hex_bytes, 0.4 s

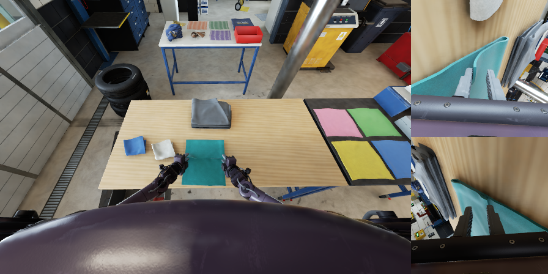R 114 799 341, -23 60 77, -3 78 -62, 24. L -116 798 351, 30 60 74, 3 -78 62, 24. Base. Head 0 58. Camera 1638, 0 85 53, 100 0 0

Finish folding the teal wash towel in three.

74D6536325BE8F2895B0B7529A0638A4C8D177FAF2800800800800800
